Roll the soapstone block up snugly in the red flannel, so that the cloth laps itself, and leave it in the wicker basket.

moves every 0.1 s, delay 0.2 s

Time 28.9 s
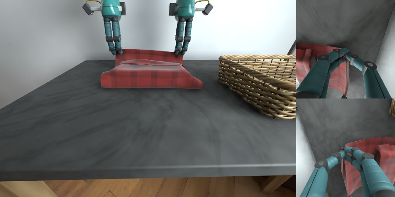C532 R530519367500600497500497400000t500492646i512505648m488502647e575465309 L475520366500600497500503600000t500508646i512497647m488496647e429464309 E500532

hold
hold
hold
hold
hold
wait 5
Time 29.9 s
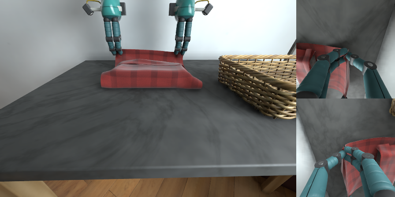C532 R530519367500600497500497400000t500492646i512504648m488502647e574465309 L475520366500600497500503600000t500508646i512497647m488496647e429464309 E500532

hold
hold
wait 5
R500488491501500500500 L500490492501500500500
R500476481502500500500 L500480483502500500500
R501470471502500500500e527485494 L500474474502500500500
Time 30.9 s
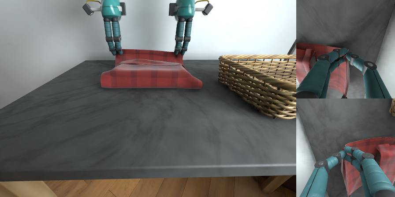C532 R529517365500600498500498400000t500492646i512504648m488502647e576465308 L475518365500600497500503600000t500508646i512497647m488496647e427464308 E500532

R500470464 L500474468501500500500
R500473459 L499476464
R500478455500500500500 L499480461500500500500
R500487452 L500487458500500500500
R500495451501500500500 L500494456501500500500
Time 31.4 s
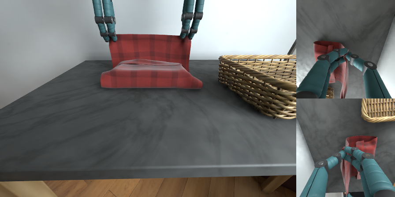C532 R529502346500600501500501400000t500492646i512504648m488502647e591459304 L475506347500600501500499600000t500508646i512497647m488496647e414458304 E500532

R501506451504500500500e523500489 L500504456504500500500
R501516453507500500500 L500514458507499500500
R500528458510500500500 L500523462510499500500
R500535465512500500500 L500530468512500500500e485509492
R501539475512500500500 L500534477512500500500
